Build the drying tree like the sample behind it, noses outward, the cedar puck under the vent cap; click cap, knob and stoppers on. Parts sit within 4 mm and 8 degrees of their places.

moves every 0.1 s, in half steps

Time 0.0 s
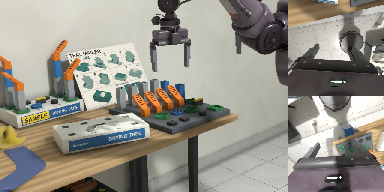C515 R602575682500600500409500458110e672475649 L520574614500600500590500543110e540489541

R502498498 L502498498
R502494498 L502494498
R502484498e496486501 L504482499e497484504
R504468499e495468503 L504468499e497466504
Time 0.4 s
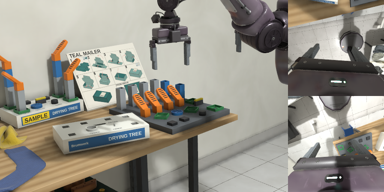C515 R602572682500600500409500457110e672473649 L520571614500600500590500543110e540488541

R504456499e498458502 L504456499e497456504
R504448499e498458500 L502446498e501454504
R502448498e498458498 L502446498e501456504
R502456498e496462501 L502456498e499458504
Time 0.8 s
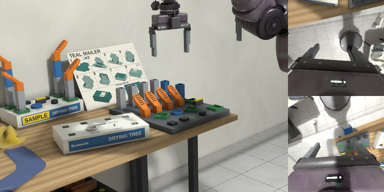C515 R602561682500600500409500458110e672463648 L520560613500600500590500543110e541478541

R502460500e496462501 L502460498e499460504
R502460500e495462503 L502460500e497460506
R504462499e495462503 L504460501e497460506
R504462499e495462503 L504460499e497460504
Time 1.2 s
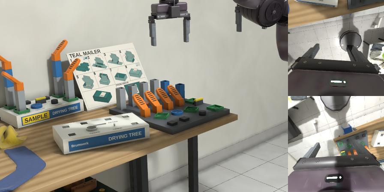C515 R602553682500600500409500458110e672455648 L520552614500600500590500543110e541469541

R504462499e495462503 L505460497e497460504
R502468498e493464505 L502468498e493462505
R502482498e493476507 L502482498e493474505
hold
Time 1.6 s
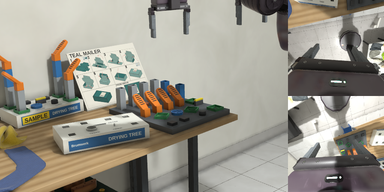C515 R602547682500600500409500458110e672447649 L520546613500600500590500543110e540461541

R504498499
hold
hold
hold
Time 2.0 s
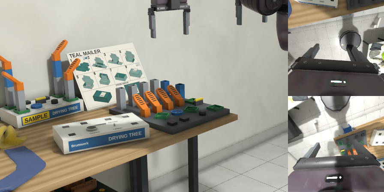C515 R602547682500600500409500458110e672447649 L520546613500600500590500543110e540462541

B502502503
B508506513
B518513527
B527521541
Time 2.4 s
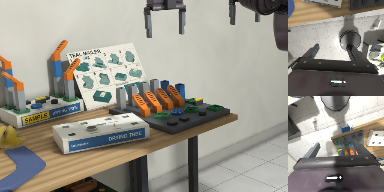C515 R592547682500600500412500452110e664447653 L514546609499600500588500548110e537461539

B533528552
B538532561
B542535567
B545538572
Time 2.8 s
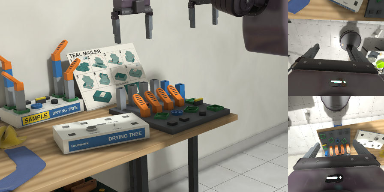C515 R550547679501600500423500436110e631447664 L487547593500600500577500564110e527461529

B544538572
B542536569
B539533564
B535529556
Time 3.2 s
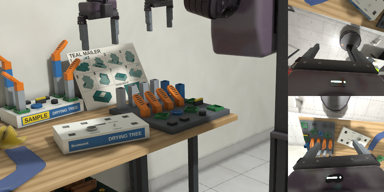C515 R508547666501600500438500422110e590447668 L465547568500600500562500579110e517462514

B529523545
B521517533
B512510520
hold
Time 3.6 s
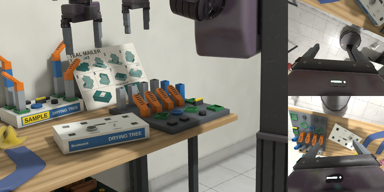C515 R491547658501600500445501416110e570447668 L457547557500600500555499584110e514462506

B500500501
B501500501
B502501503
B503502504
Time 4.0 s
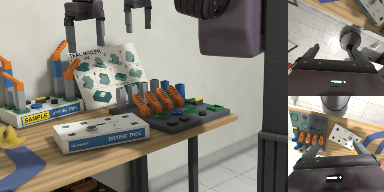C515 R492547659500600500446500416110e569447667 L459546557500600500554500584110e513461506

B504503505
B505503506
B505504507
B505504508
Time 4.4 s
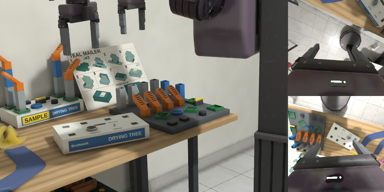C515 R487547656500600500447500415110e564447667 L456547554500600500553500585110e513462505

B506504509
B506504510
B507505511
R500500500 B507506511
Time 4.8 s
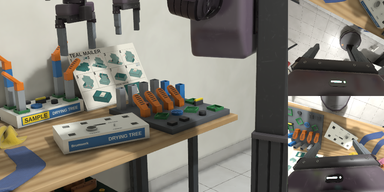C515 R483547654500600500450500414110e559447666 L454546551500600500550500586110e512461503

B508506511
B508506512
B508506513
B508506513
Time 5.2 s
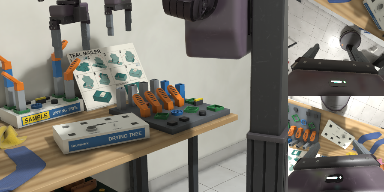C515 R476547649500600500453500412110e552447665 L451546545500600500547500588110e511461500

B508506513
B508506513
B508507512
B509507512
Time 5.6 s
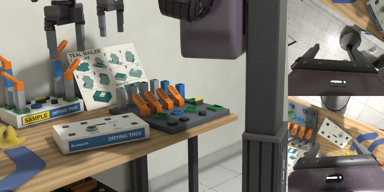C515 R469547644500600500457500410110e544447663 L448546539500600500543500590110e510461497

B509506513
B508506513
B507506512
B507505511
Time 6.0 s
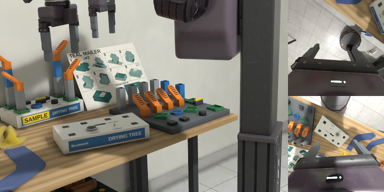C515 R462547639500600500460500408110e537447661 L446546534500600500539500592110e509461493

B507505510
B506505510
B506505509
B506504508
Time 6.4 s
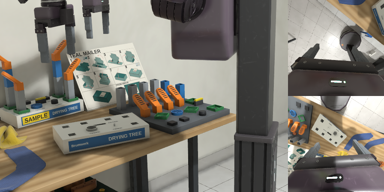C515 R457547636500600500463500407110e531447660 L444546529500600500537500593110e509461491

B505503507
B504503507
B503503506
B503502505
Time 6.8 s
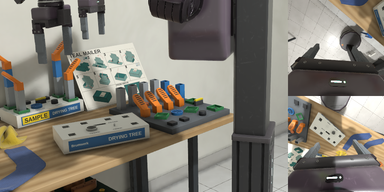C515 R454547633500600500465500406110e528447659 L443546527500600500535500594110e509461489

L504498501 B502501503
B502501502
hold
hold
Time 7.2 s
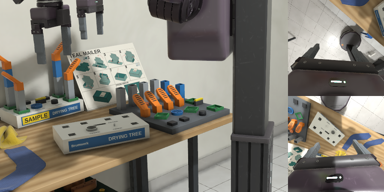C515 R453547632500600500465500406110e526447658 L443546526500600500534500594110e508461489

hold
hold
hold
hold
hold
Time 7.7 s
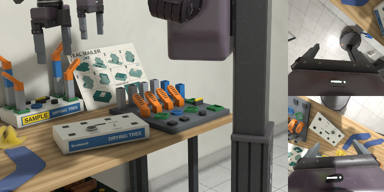C515 R453547632500600500465500406110e526447658 L443546526500600500534500594110e508461489

hold
hold
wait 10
R508496514500508500500
R513496529500518500500
